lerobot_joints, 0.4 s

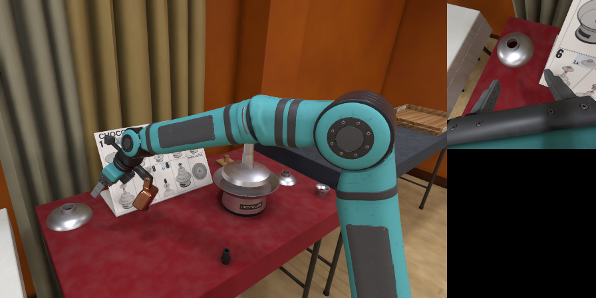R joints -33 14 98 15 31 157, 761 483 149, 44 44 -78, 71 -71 0, 80. Camera -94 521 637, 81 -43 -40, -44 -89 5
{"j1.pos": -32.6, "j2.pos": 13.6, "j3.pos": 97.9, "j4.pos": 14.9, "j5.pos": 31.1, "j6.pos": 157.2, "grip.pos": 73}

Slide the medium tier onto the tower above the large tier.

{"j1.pos": -34.5, "j2.pos": 24.4, "j3.pos": 86.6, "j4.pos": 17.7, "j5.pos": 32.8, "j6.pos": 152.4, "grip.pos": 73}
